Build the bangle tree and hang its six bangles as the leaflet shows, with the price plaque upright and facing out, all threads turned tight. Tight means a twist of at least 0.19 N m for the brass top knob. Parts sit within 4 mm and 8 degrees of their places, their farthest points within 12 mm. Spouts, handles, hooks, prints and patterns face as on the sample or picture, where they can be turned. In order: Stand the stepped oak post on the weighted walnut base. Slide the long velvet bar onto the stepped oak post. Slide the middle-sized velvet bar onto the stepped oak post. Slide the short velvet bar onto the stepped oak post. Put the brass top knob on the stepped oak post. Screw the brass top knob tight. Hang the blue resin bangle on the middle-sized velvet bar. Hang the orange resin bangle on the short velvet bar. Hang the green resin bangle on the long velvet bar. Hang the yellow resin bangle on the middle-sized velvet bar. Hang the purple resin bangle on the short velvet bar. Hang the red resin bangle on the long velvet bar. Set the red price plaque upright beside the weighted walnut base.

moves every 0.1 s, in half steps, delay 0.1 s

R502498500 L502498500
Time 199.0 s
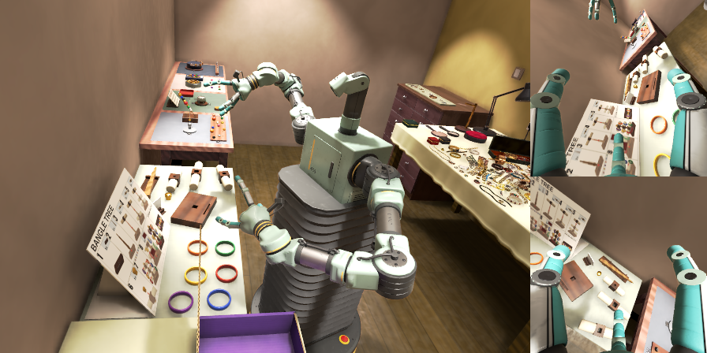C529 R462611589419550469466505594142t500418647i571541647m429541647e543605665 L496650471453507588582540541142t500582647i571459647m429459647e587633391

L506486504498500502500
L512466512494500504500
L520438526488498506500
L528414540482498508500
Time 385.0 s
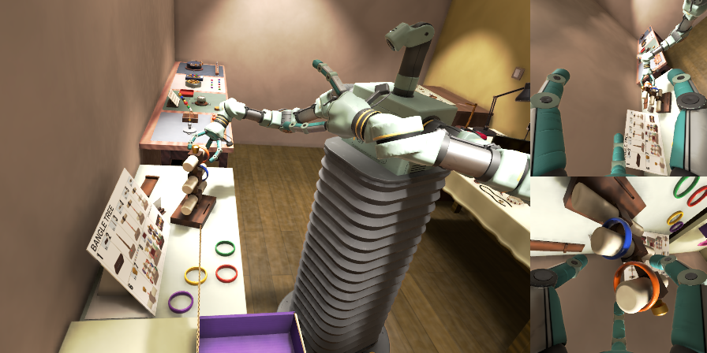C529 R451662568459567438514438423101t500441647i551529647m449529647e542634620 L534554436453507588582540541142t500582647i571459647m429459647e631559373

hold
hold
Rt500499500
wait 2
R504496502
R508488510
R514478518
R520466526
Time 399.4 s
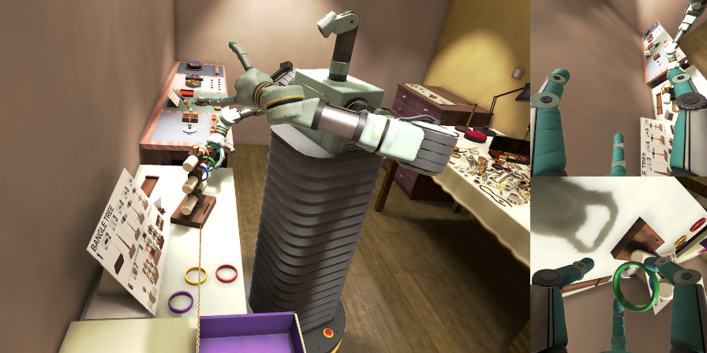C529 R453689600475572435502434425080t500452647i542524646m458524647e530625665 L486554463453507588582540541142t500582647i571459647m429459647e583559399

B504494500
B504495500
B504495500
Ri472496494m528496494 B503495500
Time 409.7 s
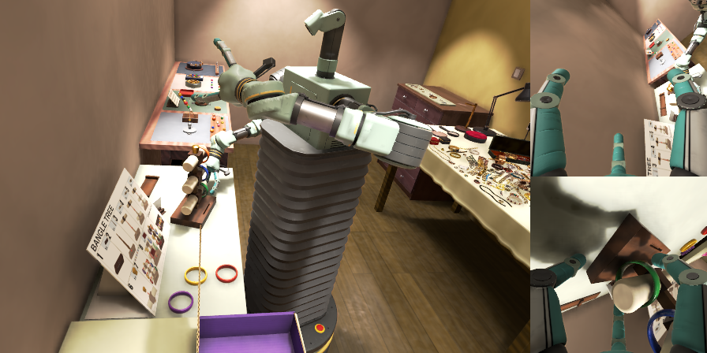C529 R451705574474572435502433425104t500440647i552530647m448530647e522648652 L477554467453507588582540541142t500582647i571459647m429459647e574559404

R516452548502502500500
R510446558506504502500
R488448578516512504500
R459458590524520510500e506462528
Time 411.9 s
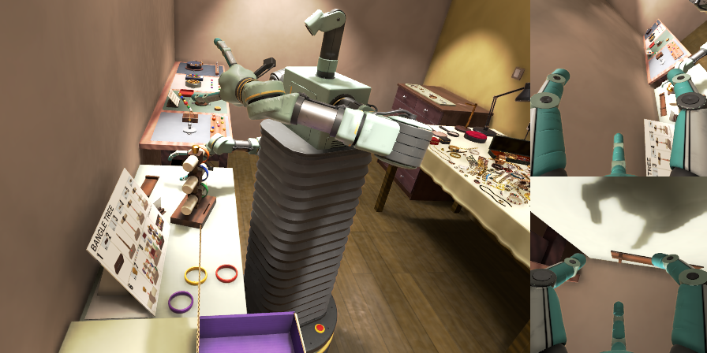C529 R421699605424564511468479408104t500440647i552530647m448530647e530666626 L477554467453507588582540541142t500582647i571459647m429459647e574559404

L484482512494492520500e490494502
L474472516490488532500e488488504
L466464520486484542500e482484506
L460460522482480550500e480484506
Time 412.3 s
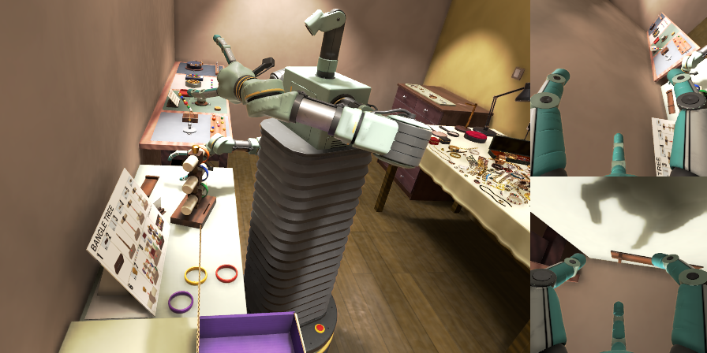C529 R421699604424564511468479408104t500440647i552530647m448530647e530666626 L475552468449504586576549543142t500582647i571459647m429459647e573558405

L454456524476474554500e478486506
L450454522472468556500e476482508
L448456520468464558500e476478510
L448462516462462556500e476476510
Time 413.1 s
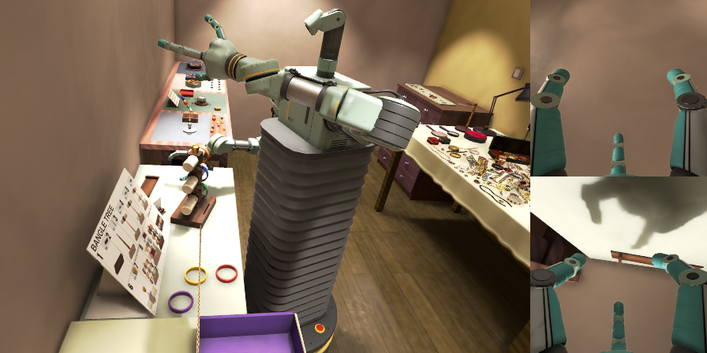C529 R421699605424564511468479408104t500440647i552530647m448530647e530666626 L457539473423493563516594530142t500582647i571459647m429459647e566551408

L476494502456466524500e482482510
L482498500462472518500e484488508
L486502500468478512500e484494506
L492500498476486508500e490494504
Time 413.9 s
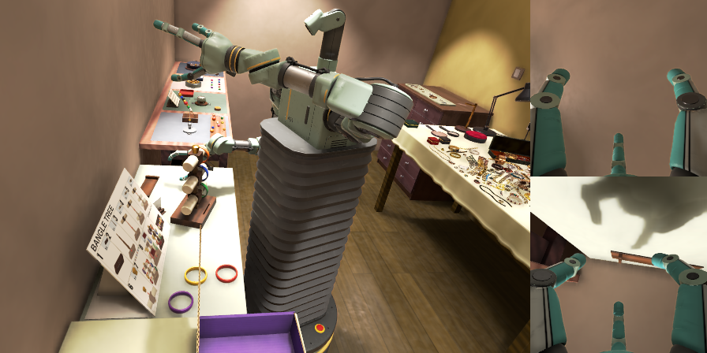C529 R421699605424564511468479408104t500440647i552530647m448530647e530666626 L450539472409496542493600494142t500582647i571459647m429459647e562547410

L502498502500500500500
Le490516496
Le486528492
Le482542488
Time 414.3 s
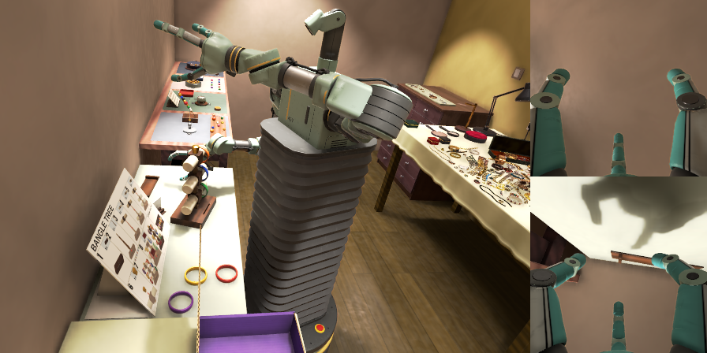C529 R421699605424564511468479408104t500440647i552530647m448530647e530666626 L450539473409496542493600494142t500582647i571459647m429459647e562547410

Le480546488
Le478550488
Le476550490
Le472558490
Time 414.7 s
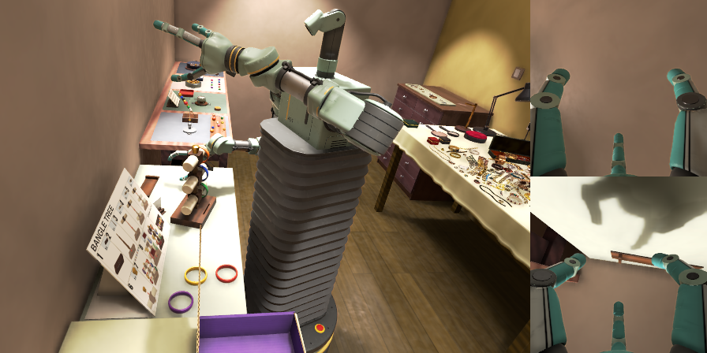C529 R421699605424564511468479408104t500440647i552530647m448530647e530666626 L450539473409497542493600494142t500582647i571459647m429459647e559555408

Le468562492
Le466566494
Le462568498
Le458572502
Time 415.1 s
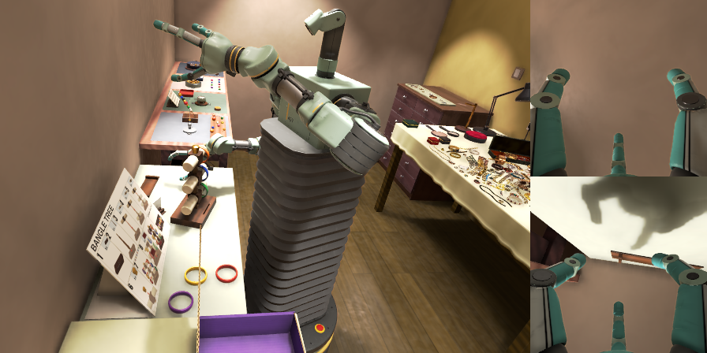C529 R421699605424564511468479408104t500440647i552530647m448530647e530666626 L450539472409497542493600493142t500582647i571459647m429459647e554564406

Le454576506
Le448578512
Le446576516
Le442576524
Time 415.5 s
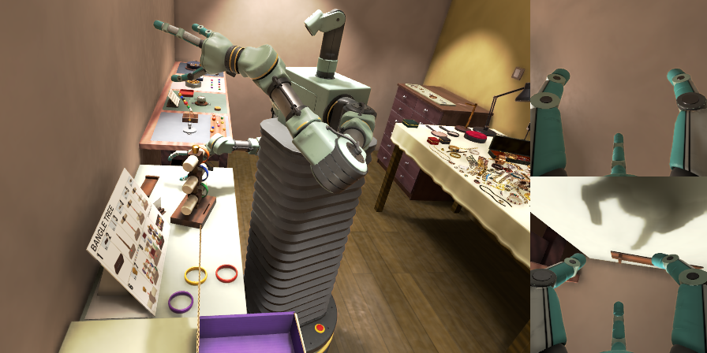C529 R421699605424564511468479408104t500440647i552530647m448530647e530666626 L450539473409497542493600493142t500582647i571459647m429459647e547577407

Le436578532
Le434576538
Le428576548
Le428572554
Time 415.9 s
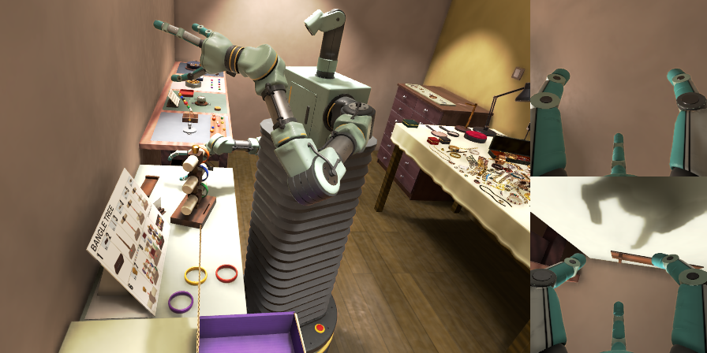C529 R421699605424564511468479408104t500440647i552530647m448530647e530666626 L450539473409497542493600493142t500582647i571459647m429459647e537590411

Le438558550
hold
hold
hold
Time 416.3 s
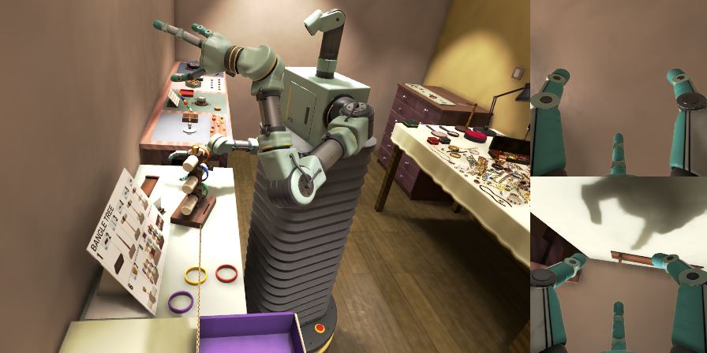C529 R421700605424564511468479408104t500440647i552530647m448530647e530666626 L450539473409497542493600493142t500582647i571459647m429459647e527600419

hold
L498504498492500502500t500493500i494503500m506503500
L486516494482500506500t500488500i489506500m511506500
L462538486468500508500t500489500i490506500m510506500
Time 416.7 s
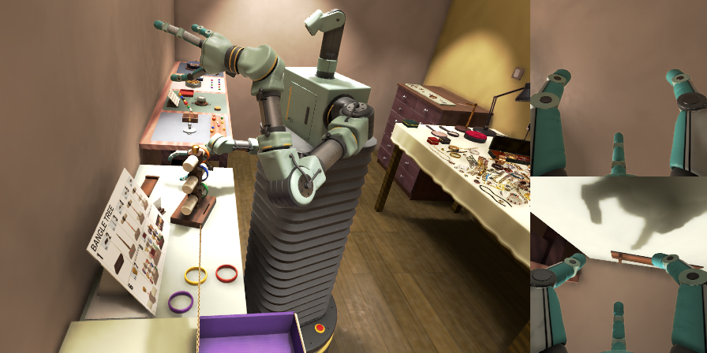C529 R421699605424564511468479408104t500440647i552530647m448530647e530666627 L449539472409497542493599491140t500578647i568461647m432461647e526600419

L438558480460500512500t500491500i491506500m509506500e490542520
L416578472452502512500t500494500i491506500m509506500e484552528
L404592467448502514500t500495500i496502500m504502500
L400602465444502514500t500495500i496502500m504502500
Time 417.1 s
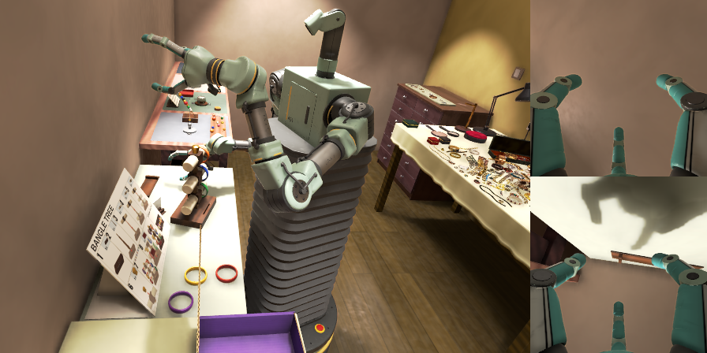C529 R421699605424564511468479408104t500440647i552530647m448530647e530666626 L438550469410501543486594468113t500566647i556468647m444468647e525605422

L404608465442502516500t500499500i499500500m501500500
L410610465442502516500t500495501i486508500m514508500
L416614466442502516500t500500499i498501500m502501500e482542536
L422620468440504516500t500497500i499500500m501500500e482540538
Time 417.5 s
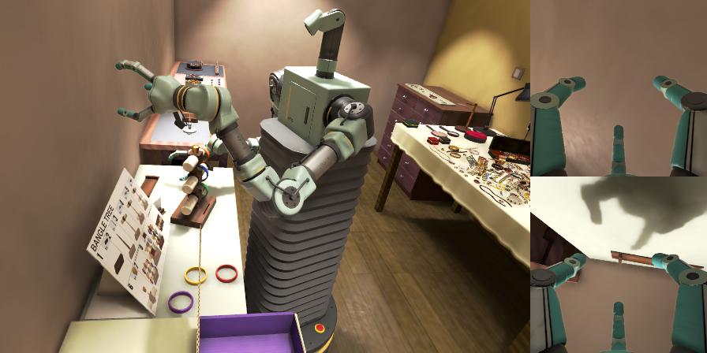C529 R421699605424564511468479408104t500440647i552530647m448530647e530666626 L421569463410508543478576439100t500562647i549472647m451472647e523613427

L428626468436504516500i505497499m495497499
L438628470434504516500t500498500
L448632472434506514500
L462632474434506514500
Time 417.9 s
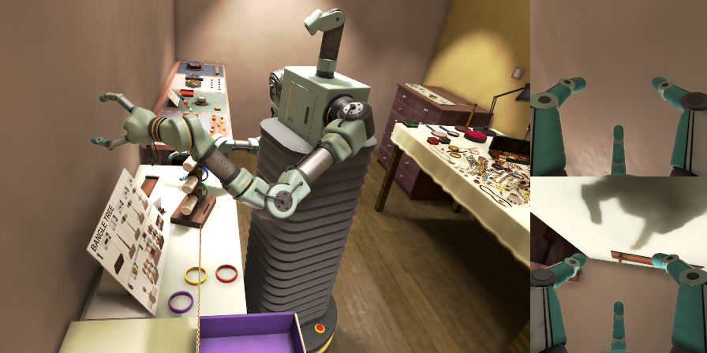C529 R421699605424564511468479408104t500440647i552530647m448530647e530666627 L408591457410516541470547417104t500560647i552470646m448470646e520620433

L474632476434508512500
L488630480432508512500
L500630482432508510500
L516630486432510510500
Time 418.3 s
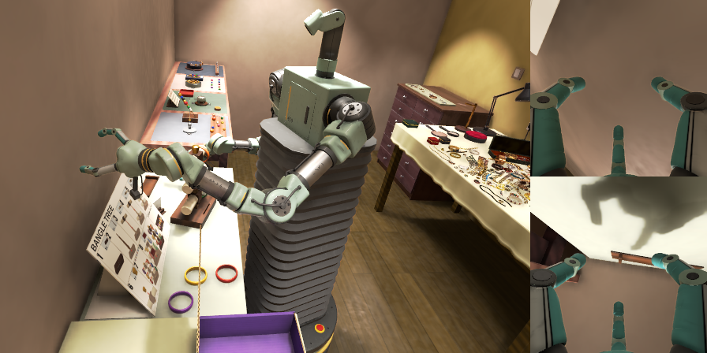C529 R421700605424564511468479408104t500440647i552530647m448530647e530666627 L403618453411526537463504407104t500560647i552470646m448470646e522628437

L528630488432510508500
L544628492434512506500e546556506
L556626498434512504500
L570624500434514504500
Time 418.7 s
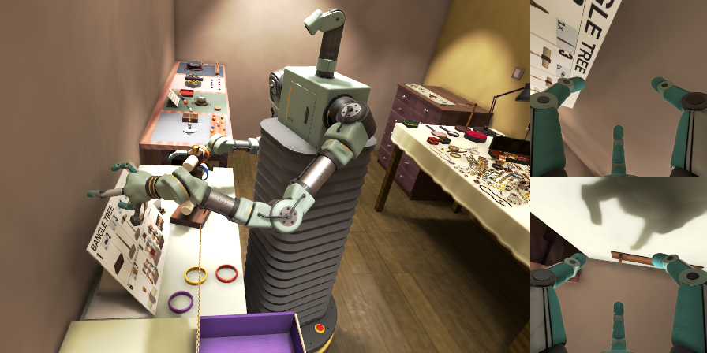C529 R421700605424564511468479408104t500440647i552530647m448530647e530666627 L408638451412535531458471414104t500560647i552470646m448470646e527634437

L582620502436514502500
L594616507438516500500
L602612511442516498500
L608606513444516496500e594544499
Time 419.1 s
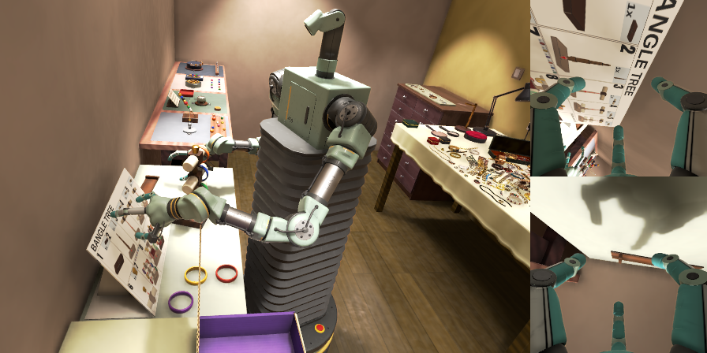C529 R421699605424564511468479408104t500440647i552530647m448530647e530666627 L422660451414545523452441435104t500560647i552470646m448470646e540644437

L612602515446516494500e594542503
L616596517448516492500e596536505
L618592519450518492500e598530503
L620588521452518490500e596524505
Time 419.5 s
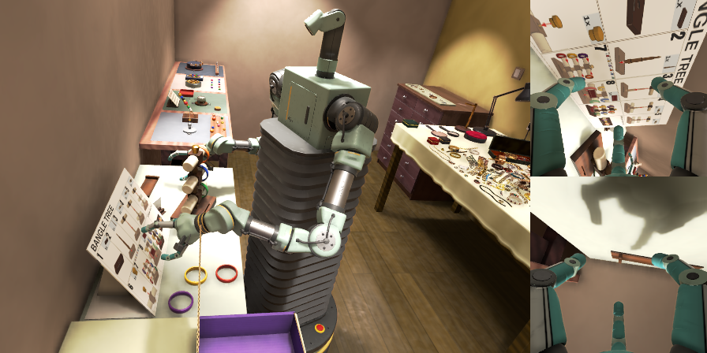C529 R421699605424564511468479408104t500440647i552530647m448530647e530666627 L441678453417554515444426462104t500560647i552470646m448470646e557652436

L620586521454518490500e594520507
L608582521458516488500e580516510
L592574519464516488500e564512512
L562560514470514490500
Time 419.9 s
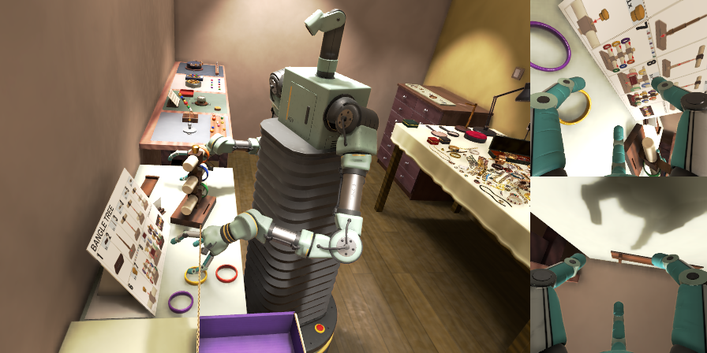C529 R421699605424564511468479408104t500440647i552530647m448530647e530666626 L461693457422563507437423489104t500560647i552470646m448470646e574656438

L536548510476512492500
L514528506
hold
L502502502
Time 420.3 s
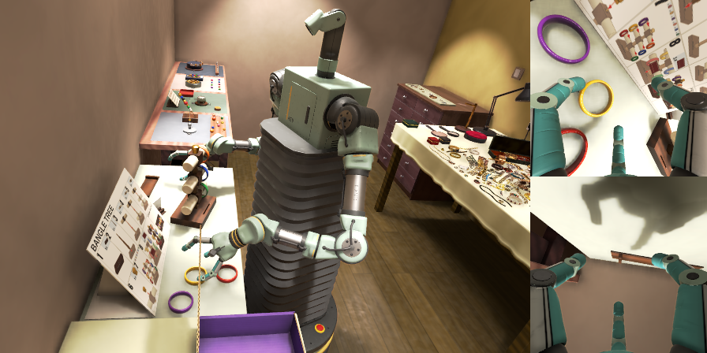C529 R421699605424564511468479408104t500440647i552530647m448530647e529666626 L467702458425567504433425503104t500560647i552470646m448470646e579657439

hold
hold
L496510500
L488524500
L482534500
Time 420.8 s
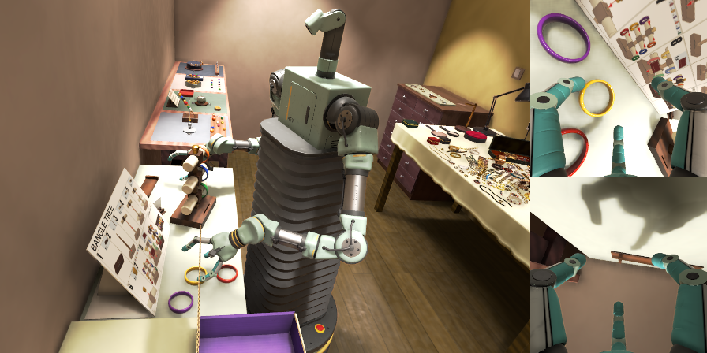C529 R421699605424564511468479408104t500440647i552530647m448530647e530666626 L467702458426567504433426503104t500560647i552470646m448470646e579657440

L482534500498498500500
L486530500
L490528502
L492524502500500500500
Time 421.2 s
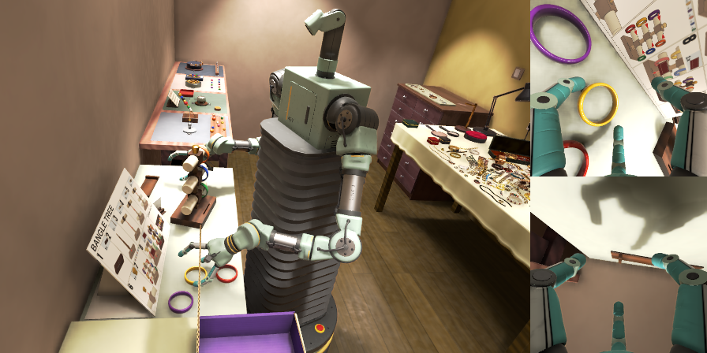C529 R421700605424564511468479408104t500440647i552530647m448530647e530666626 L464709458426567503433426503104t500560647i552470646m448470646e576659442

L494520500t500495500i496503501m504503501
L496514500t500488500i489507501m511507501
L498508500t500496500i495503501m505503501
Lt500501500i498501500m502501500
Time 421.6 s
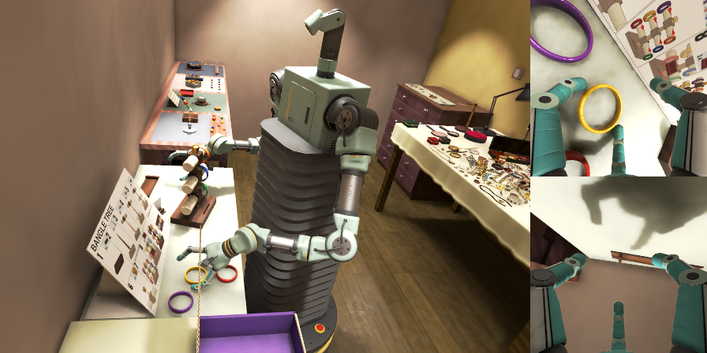C529 R421699605424564511468479408104t500440647i552530647m448530647e530666626 L462713458426567503433426503096t500555647i549472647m451472647e574660444

L502502500t500496500i496502500m504502500
hold
Lt500498500
Lt500500499i499500500m502499500
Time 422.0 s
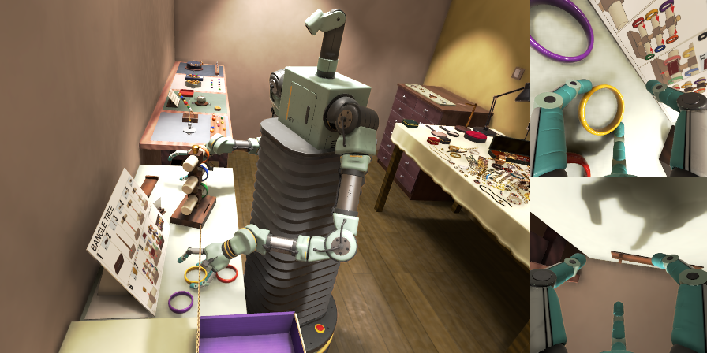C529 R421699605424564511468479408104t500440647i552530647m448530647e530666626 L462713458426567503433426503084t500549647i544476647m456476647e574660444

Lt500497499i493503499m507502499
Lt500491499i487506498m513505498
Lt500489499i484508497m516507497
Li485506498
Lt500505501i498497500m502497500
